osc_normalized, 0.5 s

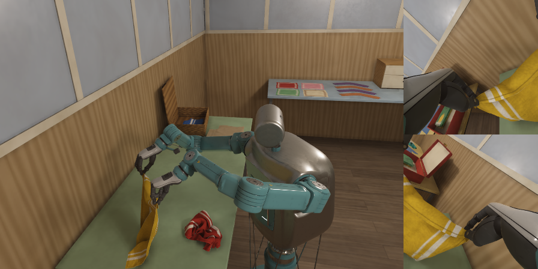R 619 -253 309, 31 2 -95, 95 6 31, 0, tips 15 46 122, 21 56 125, 2 51 124. L 615 -10 315, 32 0 -95, -95 -1 -32, 0, tips 15 -39 125, 17 -53 126, 6 -45 63. Base. Camera 765 931 1040, -31 -85 -43, -93 36 -3

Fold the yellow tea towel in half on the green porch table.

[-0.067, 0.012, 0.295, 0.004, -0.149, -0.091, 1.00, 0.000, 0.000, 0.000, 0.000, 0.000, 0.000, 0.000, 0.000, 0.000, -0.025, 0.022, 0.301, 0.001, -0.146, -0.042, 0.99, 0.000, 0.000, 0.000, 0.000, 0.000, 0.000, 0.000, 0.000, 0.000, 0.000, 0.000, 0.000]
